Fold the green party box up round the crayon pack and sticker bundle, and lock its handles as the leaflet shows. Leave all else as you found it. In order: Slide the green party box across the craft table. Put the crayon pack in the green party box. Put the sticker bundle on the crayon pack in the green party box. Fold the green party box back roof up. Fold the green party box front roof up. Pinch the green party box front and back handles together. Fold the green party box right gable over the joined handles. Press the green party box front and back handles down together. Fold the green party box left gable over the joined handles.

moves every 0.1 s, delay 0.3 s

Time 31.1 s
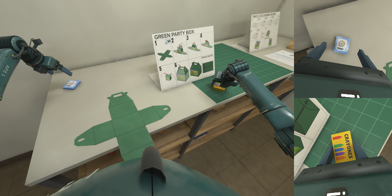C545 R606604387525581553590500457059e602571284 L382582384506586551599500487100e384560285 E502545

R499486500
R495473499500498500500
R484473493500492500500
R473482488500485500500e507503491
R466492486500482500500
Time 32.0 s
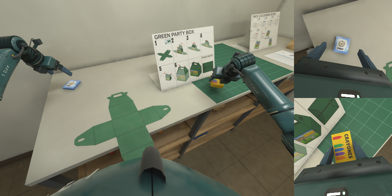C545 R594594382513581557597500478058e605571282 L382582384506586551599500487100e384560285 E502545

R464501484500481500500
R464500484500482500500
R464500484499482501500
R464500484499481500500
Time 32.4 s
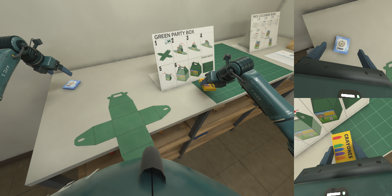C545 R578594375497581559600499506058e607573277 L382582384506586551599500487100e384560285 E502545

R464500484500481500500
R464501483500481500500
R464501483500481501500
R463500483500481501500
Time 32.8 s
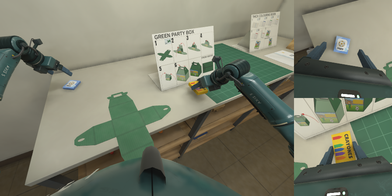C545 R563594368481581556595500532058e608574276 L382582384506586551599500487100e384560285 E502545

R464500483500482500500
R464500483500482500500
R465500483500481500500
R465500482500481500500
